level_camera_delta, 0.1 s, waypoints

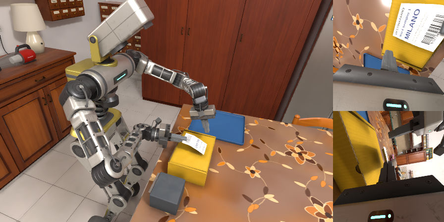R 109 614 717, 99 10 -8, 10 -99 -3, 0. L 222 594 771, 33 94 -11, -88 35 32, 0. Base. Camera 751, 2 54 84, 100 -4 0

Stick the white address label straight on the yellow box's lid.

R500500500500500500499 L500500501 B500500500
